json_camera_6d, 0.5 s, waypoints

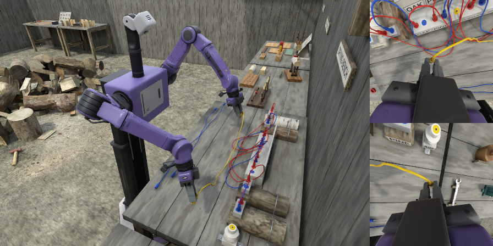R 31 289 882, 24 95 19, -11 23 -97, 12. L 324 -56 1344, 36 83 42, -75 53 -40, 12. Base. Camera 883, -2 -85 -53
{"right": {"position": [0.031, 0.289, 0.882], "rotation": [0.965, -0.208, -0.161, -0.113, 0.226, -0.968], "gripper": 0.012}, "left": {"position": [0.324, -0.056, 1.344], "rotation": [0.556, 0.171, -0.814, -0.749, 0.528, -0.400], "gripper": 0.012}, "base": [0.000, 0.000, 0.000]}

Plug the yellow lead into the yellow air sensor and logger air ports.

{"right": {"position": [0.103, 0.309, 0.842], "rotation": [0.748, -0.287, -0.598, -0.482, 0.385, -0.787], "gripper": 0.000}, "left": {"position": [0.379, 0.016, 1.248], "rotation": [0.645, -0.242, -0.725, -0.570, 0.481, -0.667], "gripper": 0.000}, "base": [0.000, 0.000, 0.000]}
